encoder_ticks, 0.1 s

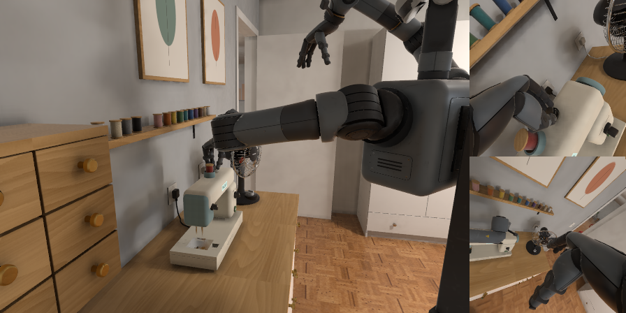R joints 128 60 -71 92 -80 98 -118, 439 -5 681, 0 0 -100, 100 0 0, 96, tips 17 -13 122, 29 106 124, 6 107 125, -18 107 121. L joints 62 55 -65 88 42 -70 73, 719 243 290, 3 2 -100, -94 -35 -4, 13, tips 17 -31 123, 25 -60 125, 6 -60 125, -13 -42 57. Torso joints 846. Camera -319 765 585, 84 -50 -22, -51 -86 -1
3507,2728,1235,3097,1133,3162,710,96,17,-13,122,29,106,124,6,107,125,-18,107,121,2749,2677,1312,3054,2530,1256,2883,13,17,-31,123,25,-60,125,6,-60,125,-13,-42,57,846

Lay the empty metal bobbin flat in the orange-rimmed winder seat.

3507,2728,1235,3097,1133,3162,710,96,17,-13,122,29,106,124,6,107,125,-18,107,121,2742,2674,1310,3052,2522,1262,2887,0,18,-38,122,25,-56,124,6,-57,123,-13,-41,58,846
